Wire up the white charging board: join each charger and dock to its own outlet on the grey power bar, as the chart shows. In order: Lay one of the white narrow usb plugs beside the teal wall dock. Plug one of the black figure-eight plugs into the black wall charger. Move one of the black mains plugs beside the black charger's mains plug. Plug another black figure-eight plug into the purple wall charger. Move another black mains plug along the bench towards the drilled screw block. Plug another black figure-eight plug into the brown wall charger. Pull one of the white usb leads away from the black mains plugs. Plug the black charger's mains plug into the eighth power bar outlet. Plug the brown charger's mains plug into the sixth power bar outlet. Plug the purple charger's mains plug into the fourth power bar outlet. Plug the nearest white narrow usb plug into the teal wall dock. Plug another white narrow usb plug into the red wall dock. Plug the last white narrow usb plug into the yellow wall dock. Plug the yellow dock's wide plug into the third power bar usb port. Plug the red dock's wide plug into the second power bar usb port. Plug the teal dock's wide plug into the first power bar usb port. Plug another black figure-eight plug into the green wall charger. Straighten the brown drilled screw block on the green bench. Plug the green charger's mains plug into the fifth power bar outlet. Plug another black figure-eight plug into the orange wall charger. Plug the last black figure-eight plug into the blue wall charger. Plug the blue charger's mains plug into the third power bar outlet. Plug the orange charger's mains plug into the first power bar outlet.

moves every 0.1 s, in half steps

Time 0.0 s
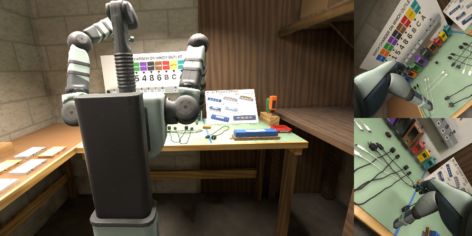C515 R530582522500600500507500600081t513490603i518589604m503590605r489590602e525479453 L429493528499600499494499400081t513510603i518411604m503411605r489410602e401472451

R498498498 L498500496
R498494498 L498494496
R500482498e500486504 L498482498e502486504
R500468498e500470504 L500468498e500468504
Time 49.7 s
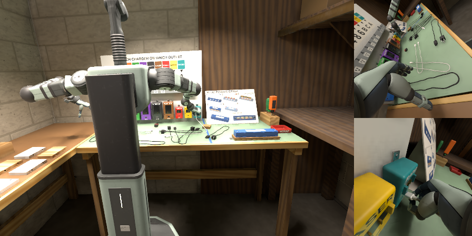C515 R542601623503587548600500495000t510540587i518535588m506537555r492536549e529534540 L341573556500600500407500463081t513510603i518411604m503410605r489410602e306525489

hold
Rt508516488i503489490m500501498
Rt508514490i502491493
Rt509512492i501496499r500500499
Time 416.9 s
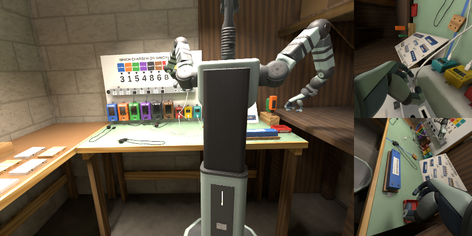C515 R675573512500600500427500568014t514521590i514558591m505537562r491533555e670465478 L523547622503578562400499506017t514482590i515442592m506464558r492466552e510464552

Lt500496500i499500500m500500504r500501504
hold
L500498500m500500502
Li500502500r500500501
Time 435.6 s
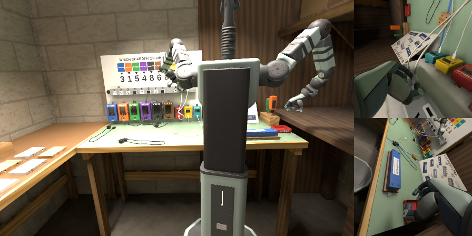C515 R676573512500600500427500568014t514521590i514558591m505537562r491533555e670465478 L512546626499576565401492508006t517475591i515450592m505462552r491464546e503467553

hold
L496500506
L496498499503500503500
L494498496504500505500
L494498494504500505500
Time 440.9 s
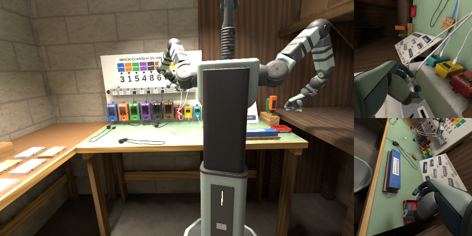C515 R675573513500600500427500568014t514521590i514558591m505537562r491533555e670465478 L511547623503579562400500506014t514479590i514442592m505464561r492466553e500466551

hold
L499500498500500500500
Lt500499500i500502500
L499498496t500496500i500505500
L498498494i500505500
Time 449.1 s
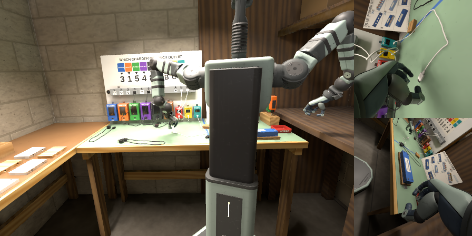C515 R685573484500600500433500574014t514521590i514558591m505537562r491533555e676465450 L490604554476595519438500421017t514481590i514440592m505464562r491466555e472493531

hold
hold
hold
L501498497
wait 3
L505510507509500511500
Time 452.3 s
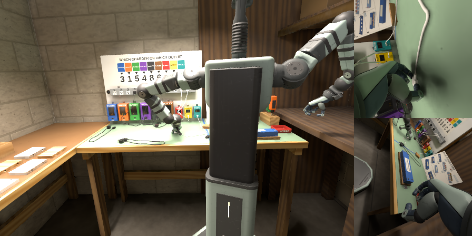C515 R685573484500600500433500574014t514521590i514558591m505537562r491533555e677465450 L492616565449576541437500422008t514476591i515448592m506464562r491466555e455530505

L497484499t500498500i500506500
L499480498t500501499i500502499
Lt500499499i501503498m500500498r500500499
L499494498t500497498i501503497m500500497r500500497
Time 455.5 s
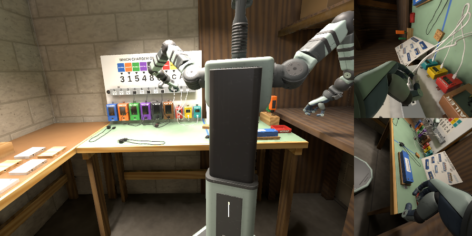C515 R685573484500600500433500574014t514521590i514558591m505537562r491533555e676465450 L497546609503579561400500504006t515475591i515450593m506462553r491463547e492471534

L508508581
L505502563
L501498534
hold
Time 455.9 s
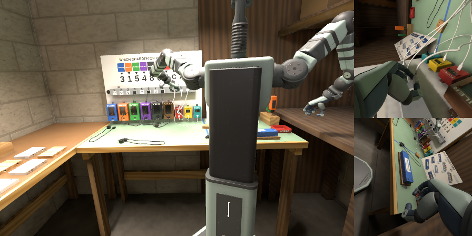C515 R685573484500600500433500574014t514521590i514558591m505537562r491533555e676465450 L497547621503579561400500505006t515475591i515450593m506462553r491463547e488482539

hold
hold
hold
hold
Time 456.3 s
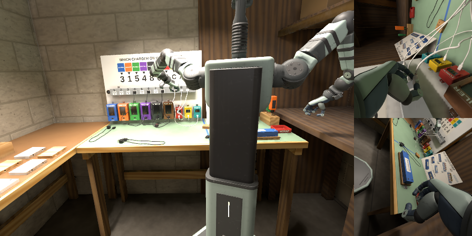C515 R685573484500600500433500574014t514521590i514558591m505537562r491533555e676465450 L497546621503579562400500505006t515475591i515450593m506462553r491463547e488482539

hold
L503498507506502508500
L505498517510502518500
L509496520508500514500
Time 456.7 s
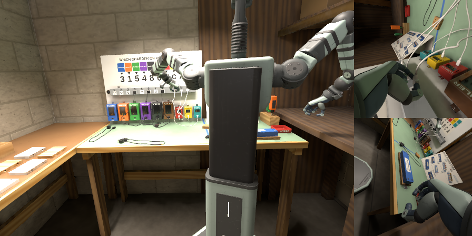C515 R685573484500600500433500574014t514521590i514558591m505537562r491533555e676465450 L498546623498576565400493506006t515475591i515450593m506462553r491463547e491481540

L507496517
L503496512
L497498508
L498498505t501486493i503515490
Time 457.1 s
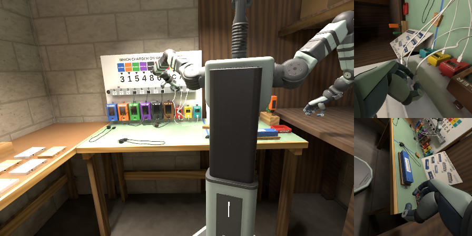C515 R685573484500600500433500574014t514521590i514558591m505537562r491533555e676465450 L498546627497576565400492505006t515475591i515450593m506462553r491463547e492483541

L501498502
L503498501
L505500502501500502500
hold
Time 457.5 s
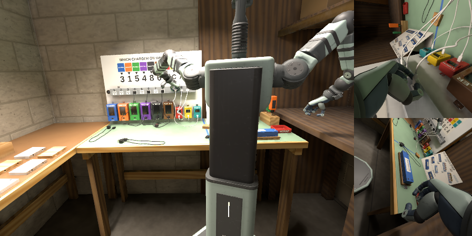C515 R685573484500600500433500574014t514521590i514558591m505537562r491533555e676465450 L499546627497576565401491505006t516475591i515450592m506462553r491463547e492483542

L504500500502500504500
L504500500501500502500t500484492i504516489
L505498502499502498500
L501498502
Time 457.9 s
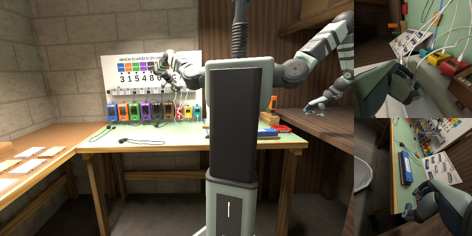C515 R685573484500600500433500574014t514521590i514558591m505537562r491533555e676465450 L499546627497576565401491505006t516475591i515450592m506462553r491463547e493483542

L499498503
hold
hold
L499498503502500504500
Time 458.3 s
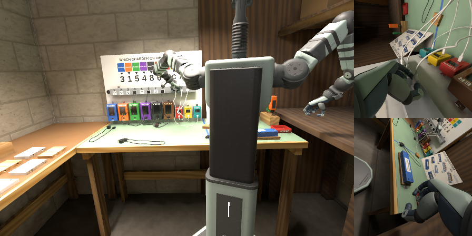C515 R685573484500600500433500574014t514521590i514558591m505537562r491533555e676465450 L499546627497576565401491506006t516475591i515450592m506462553r491463547e492484542

L498498505500500506500
L498498505499500498500
L497498508499500492500
L495500509499500498500t499483491i504517488
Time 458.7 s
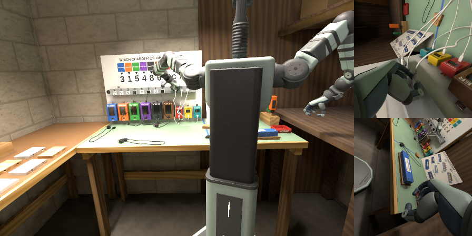C515 R685573484500600500433500574014t514521590i514558591m505537562r491533555e676465450 L499546628498576565400492506006t516475591i515450592m506462553r491463547e491486542

L497500508501500508500
L499500507502500506500t499482491
L497500508501498497500i504518488
hold
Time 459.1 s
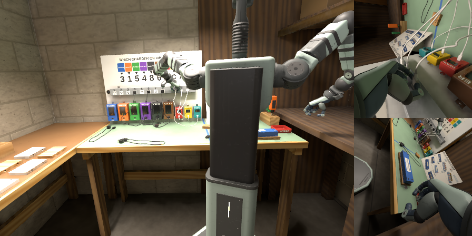C515 R685573484500600500433500574014t514521590i514558591m505537562r491533555e677465450 L499546628497576565401491506006t516475591i515450592m506462553r491463547e492486543

L496500506501500497500
hold
hold
hold
hold
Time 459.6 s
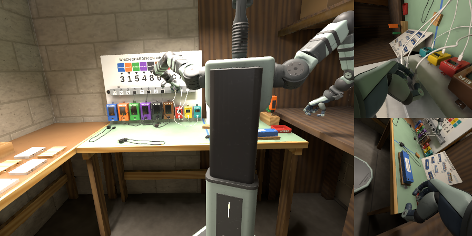C515 R685573484500600500433500574014t514521590i514558591m505537562r491533555e677465450 L499546628497576565401491507006t516475591i515450592m506462553r491463547e491486543

L499502507500500506500
L499502509501500513500
L499500509500498504500
L496500510500498494500
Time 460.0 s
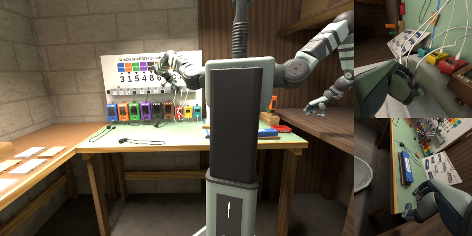C515 R685573484500600500433500574014t514521590i514558591m505537562r491533555e677465450 L499546628494576565401487506006t517475591i515451592m506462553r491463547e493485543

L496502510501500497500t498481490
L498504510502500506500
L498502510501500497500t498480489i504519487
L498500510499500483500
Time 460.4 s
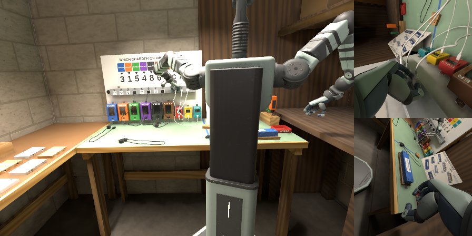C515 R685573484500600500433500574014t514521590i514558591m505537562r491533555e677465450 L499546628497576565401490507006t517475591i515450592m506462553r491463547e492486543

L496500510499500487500
L497500508501500502500
hold
L499500507502498504500
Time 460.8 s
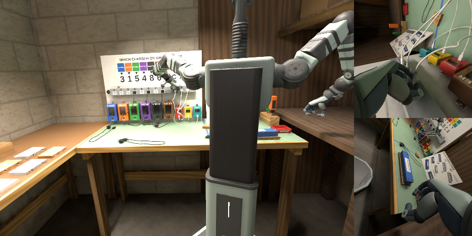C515 R685573484500600500433500574014t514521590i514558591m505537562r491533555e677465450 L499546629498576565401491506006t516475591i515450592m506462553r491463547e491487543

L499502507
Lt499481490
hold
Lt499486493i503515491
L500500504t499495498i501505498
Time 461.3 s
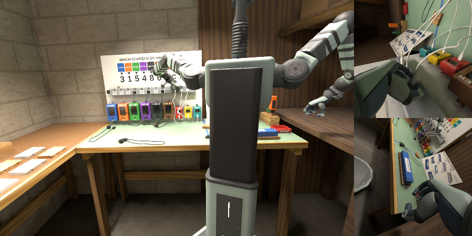C515 R685573484500600500433500574014t514521590i514558591m505537562r491533555e677465450 L499546629497576565401491506006t516475591i515450592m506462553r491463547e491487543

L500500500t500501500i500500501
Li500499500
Lt500501500
Lt499501500i500499500
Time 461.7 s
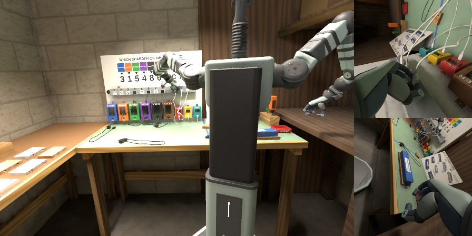C515 R685573484500600500433500574014t514521590i514558591m505537562r491533555e676465450 L499546629497576565401491506008t516476591i515449592m506462553r491463547e492486543

L500498494t499504500i500497500
L498498486498500494500t498507501i499492499m500501503r500501502
L499500477496500491500t498504500m500501506r500502505
L496502471493500488500t499500500m500501506r500502505
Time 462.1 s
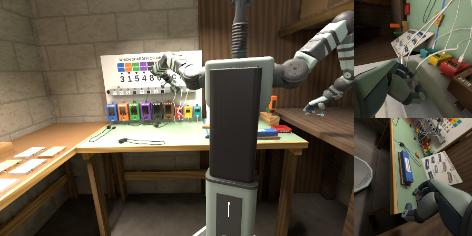C515 R685573484500600500433500574014t514521590i514558591m505537562r491533555e676465450 L499546628499577564400494506015t515481591i515445591m506463554r491464548e490486542

L497502473493498490500i499497500m500500505r501502506
L497500482t500497499i500500501m500500504
L501498491499500498500
Li500502500r500500501
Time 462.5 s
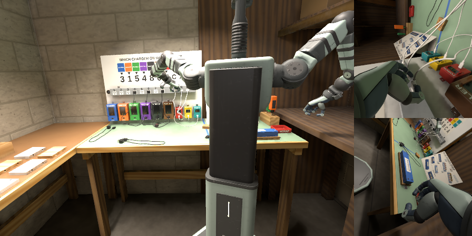C515 R685573484500600500433500574014t514521590i514558591m505537562r491533555e676465450 L498547623503579562400500505015t514479590i514441592m506463562r492466554e489485541

Li500501500
Li500502500r500500501
Lt500496500i501505500
L497498497499500498500
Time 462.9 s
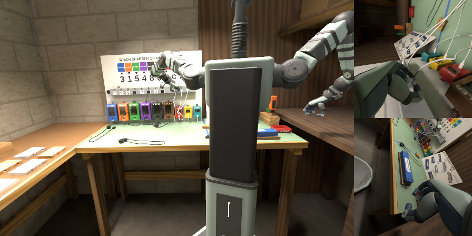C515 R685573484500600500433500574014t514521590i514558591m505537562r491533555e676465450 L498547624503579561400500505012t514478590i514444592m506463562r492466555e489485541

Li500505500
Lt500498500i500505500
L501500497t500498500i500505500
Lt500498500i501505500
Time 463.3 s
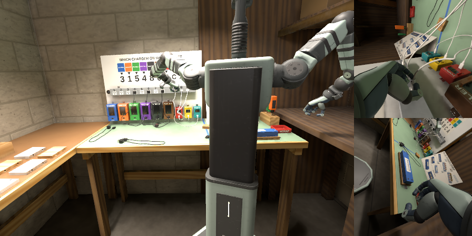C515 R685573484500600500433500574014t514521590i514558591m505537562r491533555e676465450 L498547624504579561400500505004t515474590i515450592m506463562r492466555e488486541

L501498502t500497500i501505500
L500496504t500497500i501505500
L499496507t500497500i500503500
L499498509t500496500i500499500
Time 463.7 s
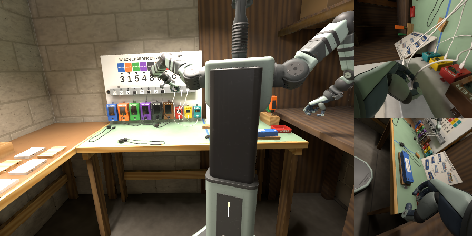C515 R685573484500600500433500574014t514521590i514558591m505537562r491533555e676465450 L498547624504579561400500506000t515471590i516454592m506463562r492466555e487487541

L499498513t500496498i500504497
L499500513t501488493i502513492m500500498r500500498
L498500512t502481487i504520485m500500497
Lt503478485i505521483r500500497
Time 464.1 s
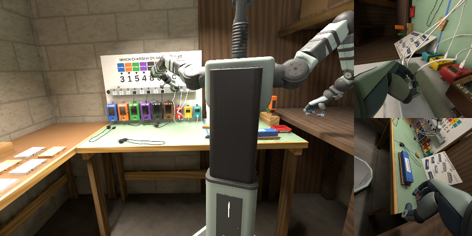C515 R685573484500600500433500574014t514521590i514558591m505537562r491533555e677465450 L498547625504580561400500506000t516468588i517456590m506463560r492466554e487489542

Li505521483m500500497
Lt502480487i504520484m500500497r500500498
Li504518485r500500498
Lt503481487i505519484m500500497r500500498
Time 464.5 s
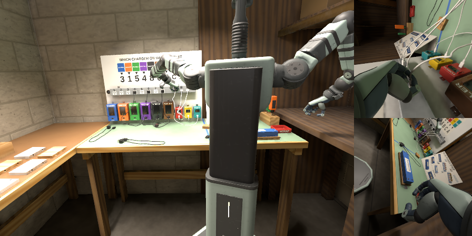C515 R685573484500600500433500574014t514521590i514558591m505537562r491533555e677465450 L498547625504579561400500506000t516465588i517459590m506463557r492466551e487489542

Lt503480486r500500498
Li505520483m500500498r500500498
Lt503479485i505520482m500500498r500500498
Lm500499498r500499498
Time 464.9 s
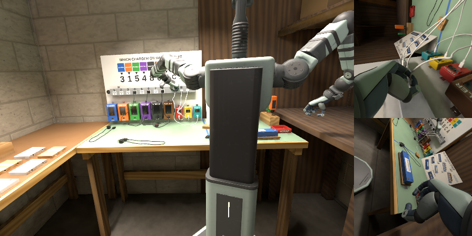C515 R685573484500600500433500574014t514521590i514558591m505537562r491533555e677465450 L498547625504579561400500505000t516466589i516459590m506463554r492466549e487489542

hold
L501496508
L502494510i505520481r499499499
L504494514
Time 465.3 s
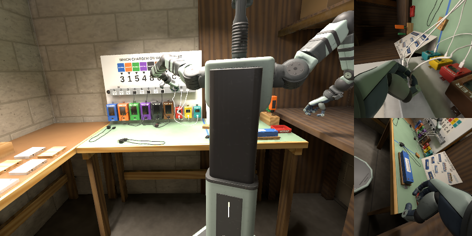C515 R685573484500600500433500574014t514521590i514558591m505537562r491533555e677465450 L498547625504579561400500505000t516465589i517459590m506462553r492465548e487489542

L503494516
Lr500499499
L501494517
hold
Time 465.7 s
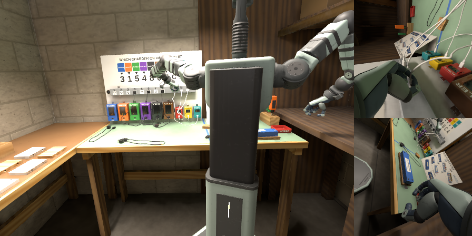C515 R685573483500600500433500574014t514521590i514558591m505537562r491533555e677465450 L498546625504580560400500506000t516465589i517459590m506462553r491464546e487490542

hold
L504500505
L504504494
L502506490
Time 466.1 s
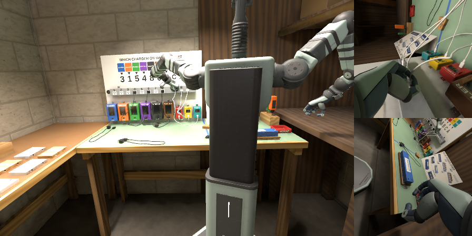C515 R685573484500600500433500574014t514521590i514558591m505537562r491533555e677465450 L498547625504579561400500505000t516465589i517460591m506462553r491464546e488488542

L501504491
L500500489
Lt503480485i505519482
Lt502484490i503514488
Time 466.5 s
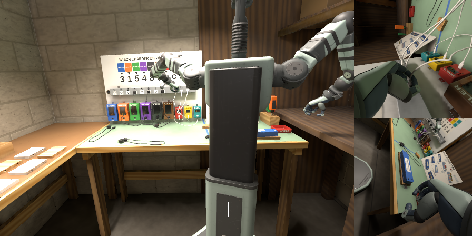C515 R685573484500600500433500574014t514521590i514558591m505537562r491533555e676465450 L498548624504579561400500505000t515465589i516459591m506462553r491464546e488487541

L501498497
Lt502486491m500500499
Lt501490494i502511492
Lt501490495
Lt500494497i501506495m500500502r500501502
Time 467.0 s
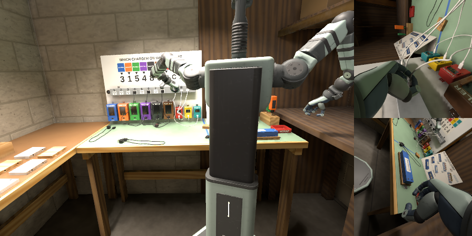C515 R685573484500600500433500574014t514521590i514558591m505537562r491533555e676465450 L498548624504579561400500505000t515466589i517459591m506462552r491464546e488487541

Lt499502500i499495499m500501505r500501504
Lt499508501i498488500m499501509r500503506
Lt500509502r500502506
Lt500507501i499492501m500501504r500500505
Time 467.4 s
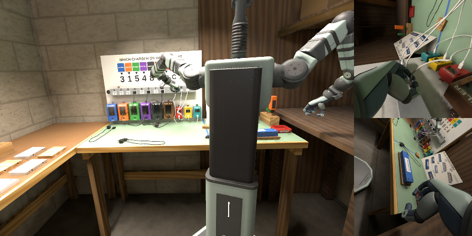C515 R685573484500600500433500574014t514521590i514558591m505537562r491533555e676465450 L498548624504579561400500505002t514471590i515450591m505464560r491467552e488487541

Lm500500502r500500503
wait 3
Lm500500501
hold
L501496497
L501492497
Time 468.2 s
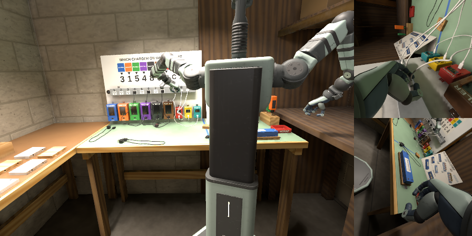C515 R685573484500600500433500574014t514521590i514558591m505537562r491533555e676465450 L498548624504579561400500505007t514474590i515447591m505464562r491467555e488487541

L500490496
L500492496
L500494496
L499494498
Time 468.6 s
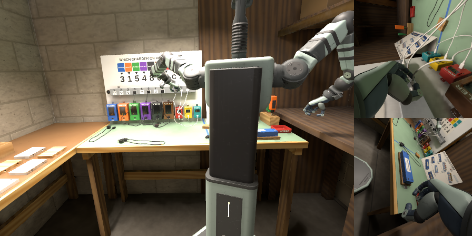C515 R685573484500600500433500574014t514521590i514558591m505537562r491533555e676465450 L498547624504579561400500505007t514475590i515447591m505464562r491467555e488486541

hold
hold
hold
L500496494501500493500
L497492493501500487500
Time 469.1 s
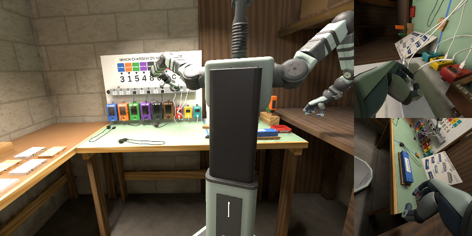C515 R685573484500600500433500574014t514521590i514558591m505537562r491533555e676465450 L498546624505579561400502505007t514474590i515447591m505464562r491467555e487486541

L495492493500500489500
hold
hold
hold
